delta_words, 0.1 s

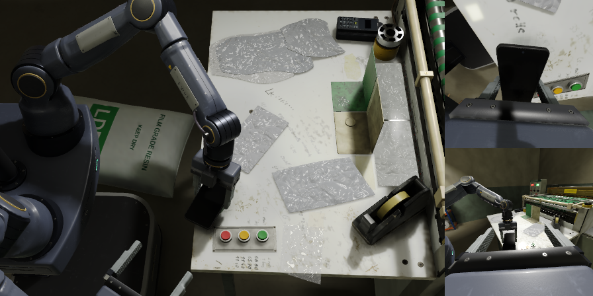R -169 957 327, 54 7 84, 84 -5 -54, 110. L -90 1190 576, -15 94 -29, 88 0 -47, 74. Camera 1232, -5 86 52, 100 5 0

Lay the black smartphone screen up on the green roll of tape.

R right 0 tipaway 0 L right 2 close 14
